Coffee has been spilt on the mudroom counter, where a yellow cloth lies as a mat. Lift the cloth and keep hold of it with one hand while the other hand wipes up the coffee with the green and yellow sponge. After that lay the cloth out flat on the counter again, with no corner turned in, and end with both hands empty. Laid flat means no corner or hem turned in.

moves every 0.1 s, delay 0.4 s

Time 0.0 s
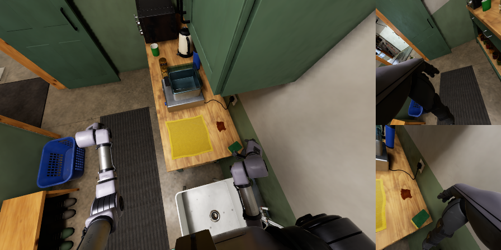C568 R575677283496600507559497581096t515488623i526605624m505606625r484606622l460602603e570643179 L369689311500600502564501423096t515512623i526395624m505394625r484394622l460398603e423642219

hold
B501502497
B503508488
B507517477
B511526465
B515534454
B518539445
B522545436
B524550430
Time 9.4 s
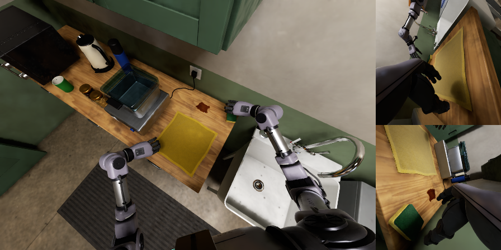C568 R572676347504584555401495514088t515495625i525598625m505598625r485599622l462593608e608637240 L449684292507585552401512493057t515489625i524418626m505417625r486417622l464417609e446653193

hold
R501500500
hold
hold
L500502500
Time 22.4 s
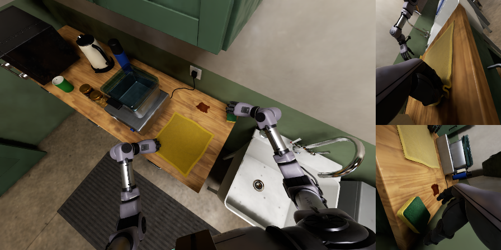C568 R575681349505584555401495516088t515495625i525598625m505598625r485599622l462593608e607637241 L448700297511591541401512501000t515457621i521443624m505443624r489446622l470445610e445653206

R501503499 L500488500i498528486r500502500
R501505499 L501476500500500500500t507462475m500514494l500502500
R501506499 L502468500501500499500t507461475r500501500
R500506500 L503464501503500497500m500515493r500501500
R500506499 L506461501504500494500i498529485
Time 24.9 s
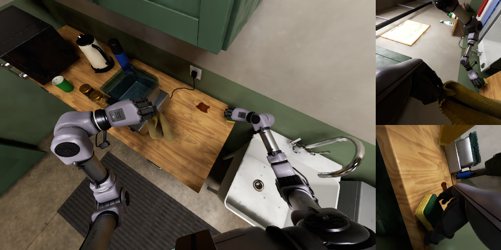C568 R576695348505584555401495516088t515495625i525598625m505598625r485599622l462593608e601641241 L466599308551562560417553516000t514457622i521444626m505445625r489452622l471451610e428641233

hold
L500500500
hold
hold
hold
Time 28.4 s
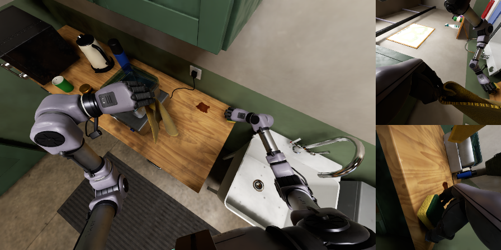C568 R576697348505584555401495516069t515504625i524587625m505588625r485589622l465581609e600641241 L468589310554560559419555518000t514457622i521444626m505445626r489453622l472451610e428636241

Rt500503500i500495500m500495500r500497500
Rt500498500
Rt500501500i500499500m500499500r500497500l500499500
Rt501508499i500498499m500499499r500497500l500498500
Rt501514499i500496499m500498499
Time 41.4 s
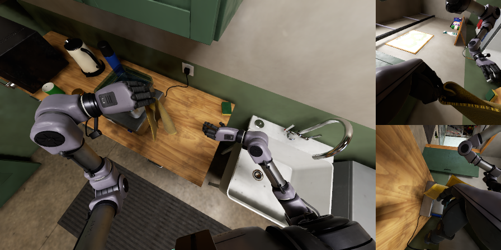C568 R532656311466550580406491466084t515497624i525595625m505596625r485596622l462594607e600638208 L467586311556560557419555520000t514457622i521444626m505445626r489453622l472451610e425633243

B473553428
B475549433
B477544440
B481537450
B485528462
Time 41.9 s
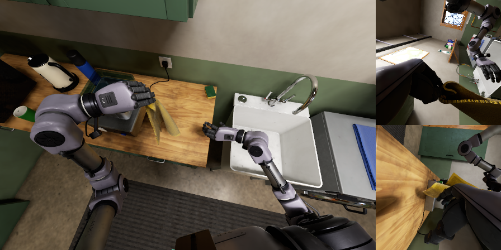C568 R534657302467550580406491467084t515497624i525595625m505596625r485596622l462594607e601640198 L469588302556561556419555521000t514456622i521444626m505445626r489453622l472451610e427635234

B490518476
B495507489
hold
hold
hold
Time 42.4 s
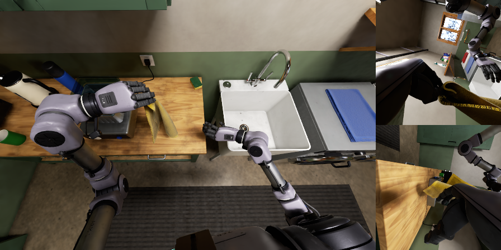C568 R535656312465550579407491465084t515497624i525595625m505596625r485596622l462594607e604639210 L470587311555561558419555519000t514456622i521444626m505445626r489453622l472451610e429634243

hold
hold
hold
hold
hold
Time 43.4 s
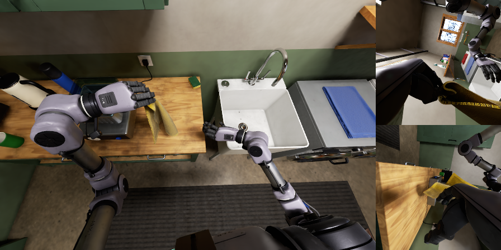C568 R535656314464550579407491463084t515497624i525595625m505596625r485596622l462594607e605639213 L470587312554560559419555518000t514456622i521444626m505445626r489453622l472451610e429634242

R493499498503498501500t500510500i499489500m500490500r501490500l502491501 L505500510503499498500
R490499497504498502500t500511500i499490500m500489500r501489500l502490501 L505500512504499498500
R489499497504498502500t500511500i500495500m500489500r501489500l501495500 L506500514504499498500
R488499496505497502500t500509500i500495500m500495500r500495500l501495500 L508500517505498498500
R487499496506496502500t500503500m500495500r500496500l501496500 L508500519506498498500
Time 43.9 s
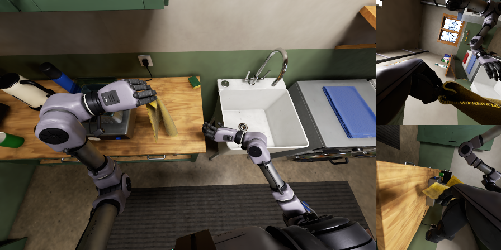C568 R532656314462546580408492461066t515505624i524585625m505588625r486588622l464586609e602641212 L471587315555557561420556519000t514456622i521444626m505445626r489453622l472451610e434634244

R484499495507496503500t500498500i500499500m500499500 L510500521507498497500
R482498495508496503500t500507499i500495499m500496499 L510500523508498496500
R482498494508495503500t500501500i500499500m500499500 L511501525508498496500
R482499495508495503500t500504500i500497500m500498500 L511501525508498497500
R482499495508496503500t500498500i500501500m500501500 L511500524508498497500
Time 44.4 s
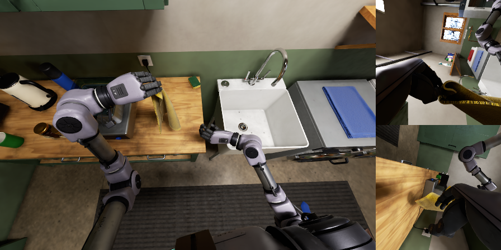C568 R526655312456537582411492456047t515516625i523577626m505578625r486578622l466578609e596643209 L475587324555550567421558522000t514456622i521444626m505445626r489453622l472451610e441634246

R483499495507496503500t500499500i500501500 L510500523507498496500
R485499495506496503500 L509500521506498497500
R487498497506496502500 L509500519506498497500
R488498497505497502500 L507500516505498497500
R489499497504497502500 L506501514504498498500
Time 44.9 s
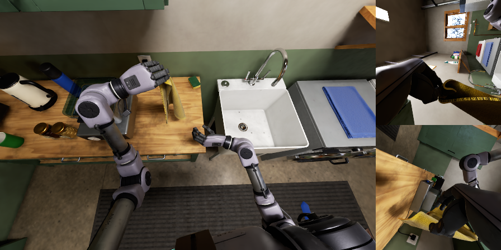C568 R516654309448522583415495448042t515518624i523575625m505576625r487577622l466577610e585647206 L481586337556536575425559528000t514456622i521444626m505445626r489453622l472451610e451632250

R491500498504498501500 L505500511504499499500
R494500499503498501500 L504500509503499499500
R495500498502498501500 L503500507502499499500
R496500498m500499500 L503500506502499499500
R497500499501500500500
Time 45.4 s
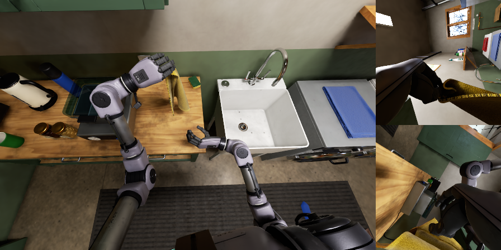C568 R508653307443511581418498443044t515518624i523576625m505577625r487577622l466577610e577648205 L486586347555525580427560532000t514456622i521444626m505445626r489453622l472451610e457630253

L500500501
hold
hold
hold
hold
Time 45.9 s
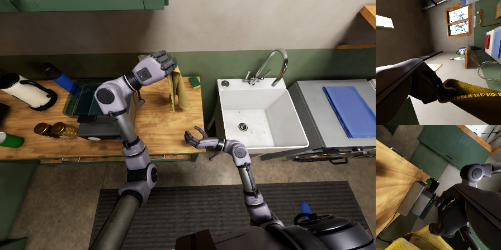C568 R506653307441509581419498441043t515518624i523576625m505576625r487577622l466577610e574649205 L487586350554522581427560533000t514456622i521444626m505445626r489453622l472451610e458629253

hold
hold
hold
hold
hold
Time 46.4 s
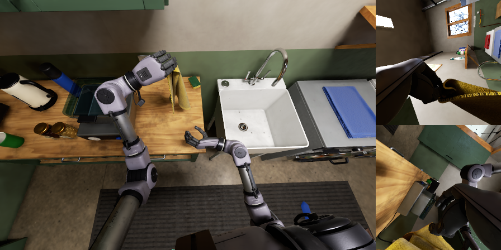C568 R506653307441509581419498441043t515518624i523576625m505576625r487577622l466577610e574649205 L487586350554522581427560532000t514456622i521444626m505445626r489453622l472451610e458629254

hold
hold
hold
hold
hold
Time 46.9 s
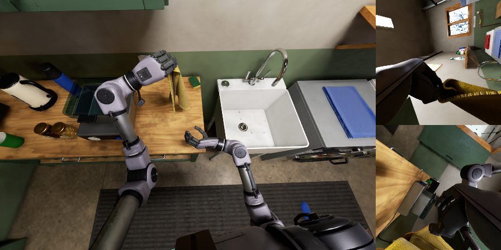C568 R506653307441509581419498441043t515518624i523576625m505576625r487577622l466577610e574649205 L487586350554522581427560532000t514456622i521444626m505445626r489453622l472451610e458629254

hold
hold
hold
hold
hold
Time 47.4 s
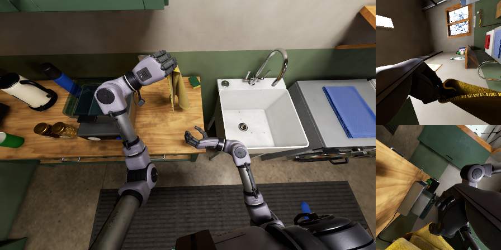C568 R506653307441509581419498441043t515518624i523576625m505576625r487577622l466577610e574649205 L487586350554522581427560532000t514456622i521444626m505445626r489453622l472451610e458629254

hold
hold
hold
hold
hold
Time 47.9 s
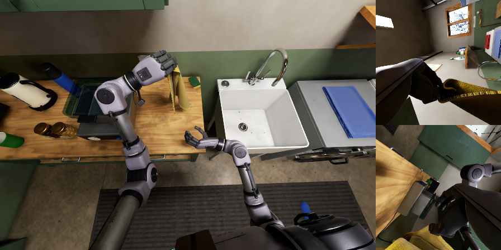C568 R506653307441509581419498441043t515518624i523576625m505576625r487577622l466577610e574649205 L487586350554522581427560532000t514456622i521444626m505445626r489453622l472451610e458629254

hold
hold
hold
R499500504t500503500i500496500m500497500r500496500l501497500 L499500503
R497500509t500505500i500495500m500496500r500495500l501494500 L498500506500499500500
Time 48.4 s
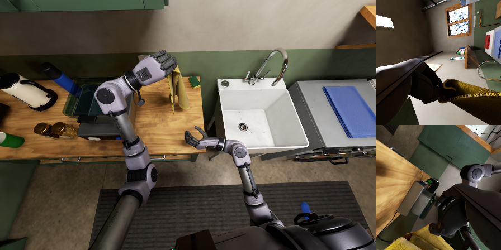C568 R506653307441509581419498441043t515518624i523576625m505576625r487577622l466577610e574649205 L487586350554522581427560532000t514456622i521444626m505445626r489453622l472451610e458629254

R495499514501501501500i500495500m500496500r500495500l501496500 L497499508500498500500
R494499517501502501500t500504500i500495500m500496500r500495500l501496500 L497500510500497500500
R492500521501503500500t500504500i500496500m500496500r500495500l501496500 L496500512500496500500
R491499525501503500500t500504500i500497500m500496500 L495500514500496500500
R489500530501503500500t500504499i500497499m500499500 L494500517500496500500
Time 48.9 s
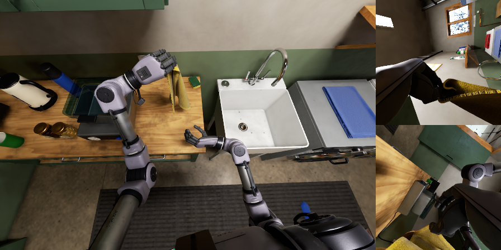C568 R505652310442508581419498442035t515522624i523571625m505572625r487572622l467572610e573650208 L486586352553522582427560532000t514456622i521444626m505445626r489453622l472451610e457628255

R489500532501504500500t501515496i499491498m500497499 L493499518501495500500
R489499532501504500500t500499500i500500501m500501500 L493500518500495500500
R489500531501504500500t501507499i500497500m500498500 L494500517500495500500
R489500529501503500500t500494502i500504501m500500501 L495500516500495500500
R491500525501503500500i500503500 L495500514500496500500
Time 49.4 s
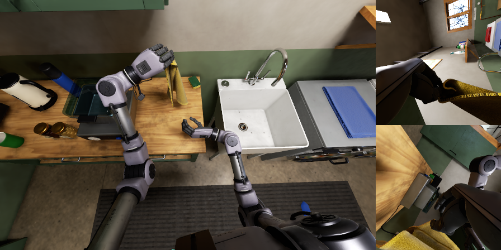C568 R501652323446506584416499446025t515527624i522566625m505568625r487567622l467568610e565651216 L483586359548522585425560527000t514456622i521444626m505445626r489453622l472451610e456626257

R493500521501503500500 L496500512500497500500
R494500517 L497500509500497500500
R496499512501501500500 L498500507
R497500509 L498500506500498500500
R498500505500501500500
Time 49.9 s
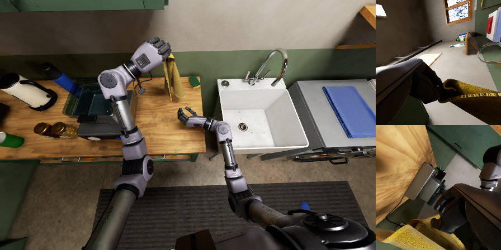C568 R496652338451504587413500451023t515528624i522566625m505567625r487567622l467568610e557651229 L480586368541522588423561521000t514456622i521444626m505445626r489453622l472451610e455622260

hold
hold
hold
hold
hold
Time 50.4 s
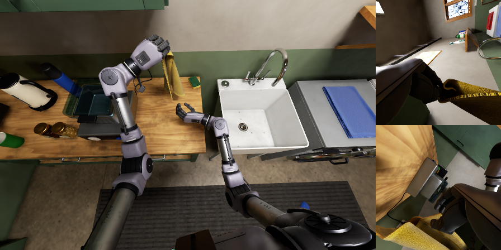C568 R494652343453504588412500453025t515527624i522567625m505567625r487567622l467568610e554650234 L479586371538522590423561518000t514456622i521444626m505445626r489453622l472451610e455621262

hold
hold
R498500506t500498500i500501500m500501500r500502500l500501500
R495500513t500494500i500505500m500505500r500505500l499504500
R493499517t500491500i501508500m500508500r499508500l498508500
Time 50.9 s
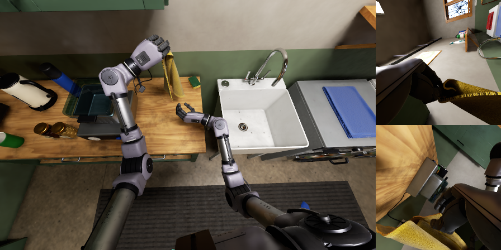C568 R494652343453504588412500453025t515527624i522567625m505567625r487567622l467568610e554650234 L479586371538522590423561518000t514456622i521444626m505445626r489453622l472451610e455621262

R492499517t500492500i501508500m500508500r499507500
R492500516
R492500517i500502500m500502500
R492500516
R492500515
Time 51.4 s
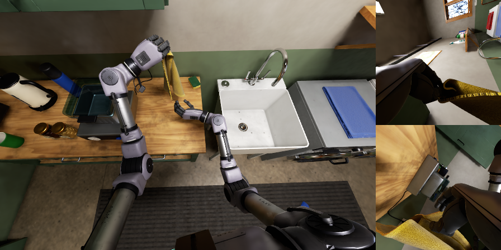C568 R492652350453503588412500453040t515519624i523574625m505574625r487575622l466575610e552649240 L479586371538522590423561518000t514456622i521444626m505445626r489453622l472451610e455621262

R491500512
R490499509
R490500506
R491500505
R491500505
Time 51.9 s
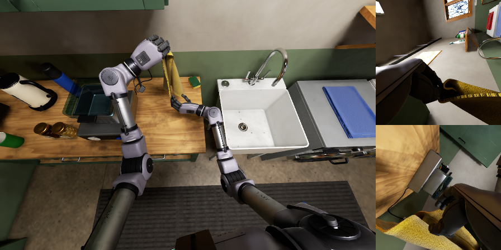C568 R487652358453503588412500453044t515517624i523576625m505576625r487576622l466576610e548646248 L479586371538522590423561518000t514456622i521444626m505445626r489453622l472451610e455621262

R491500504
R492500504
R493500503
hold
hold
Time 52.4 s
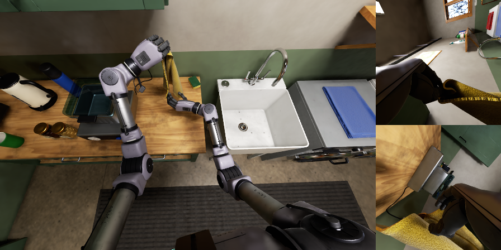C568 R482652361453503588412500453044t515517624i523576625m505576625r487576622l466576610e544644252 L479586371538522590423561518000t514456622i521444626m505445626r489453622l472451610e455621262

hold
hold
hold
hold
hold
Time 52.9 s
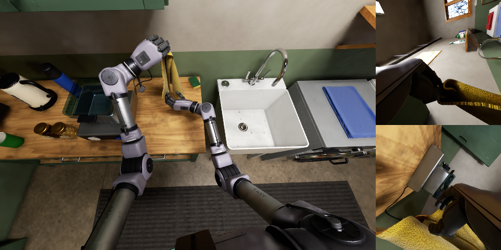C568 R480652362453504588412500453044t515517624i523576625m505576625r487576622l466576610e543643253 L479586371538522590423561518000t514456622i521444626m505445626r489453622l472451610e455621262

hold
hold
hold
hold
hold
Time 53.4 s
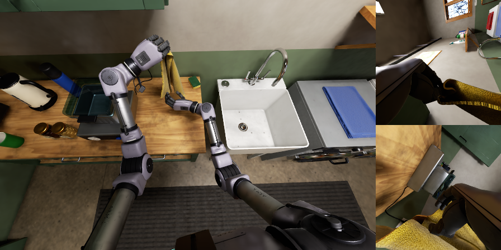C568 R480652362453504588412500453044t515517624i523576625m505576625r487576622l466576610e543643253 L479586371538522590423561518000t514456622i521444626m505445626r489453622l472451610e455621262

hold
hold
hold
hold
hold
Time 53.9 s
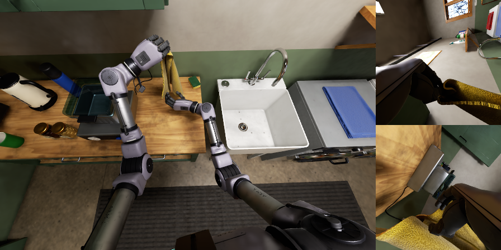C568 R480652362453504588412500453044t515517624i523576625m505576625r487576622l466576610e543643253 L479586371538522590423561518000t514456622i521444626m505445626r489453622l472451610e455621262

hold
hold
hold
hold
hold
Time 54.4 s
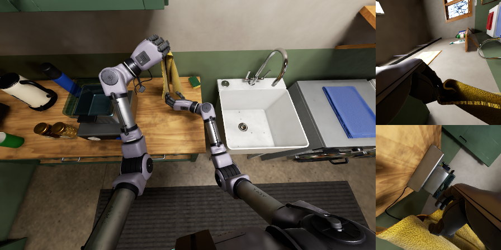C568 R480652362453504588412500453044t515517624i523576625m505576625r487576622l466576610e543643253 L479586371538522590423561518000t514456622i521444626m505445626r489453622l472451610e455621262

Rt500504500i500496500m500496500r500496500l500498500
Rt500507500i499493500m500493500r501493500l501494500
Rt500510500i499490500m500490500r501490500l502491500
Rt500504500i500495500m500494500r500495500l501494500
Rt500504500i500495500m500495500r500495500l501496500
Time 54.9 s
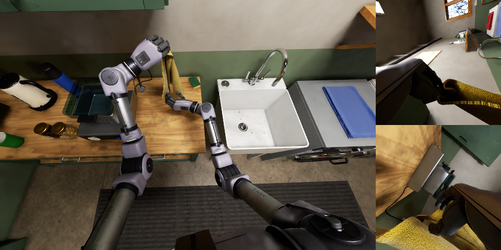C568 R480652362453504588412500453044t515518624i523576625m505576625r487576622l466576610e543643253 L479586371538522590423561518000t514456622i521444626m505445626r489453622l472451610e455621262

Rt500503500l501497500
Rt500509498i500494499m500497499r501494500l501494500
Rt499500500i500499500m500499500r500499500l500499500
R499500502t500502500i500498500m500499500l500499500
R497500506t500498501i500501500l500502500
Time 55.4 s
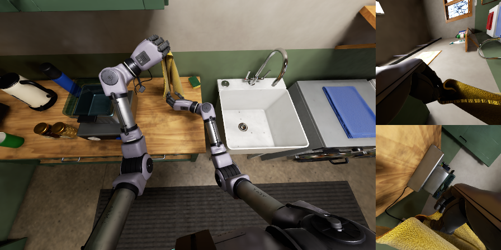C568 R480652362453504588412500453025t515526624i522566625m505566626r488566622l468567610e543643253 L479586371538522590423561518000t514456622i521444626m505445626r489453622l472451610e455621262

R496499510i500501500
R497499511
R497500511m500501500
R496500511
R495500511
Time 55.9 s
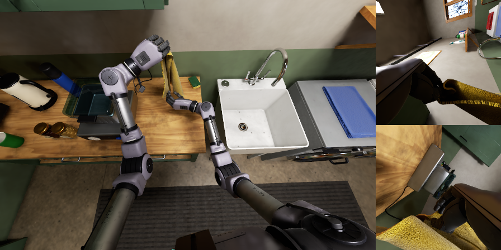C568 R479652363453503588412500453019t515530624i522563625m505564625r488564622l468565610e543643254 L479586371538522590423561518000t514456622i521444626m505445626r489453622l472451610e455621262

R495500510
R495500510
R496500510
R496500510
R496500509
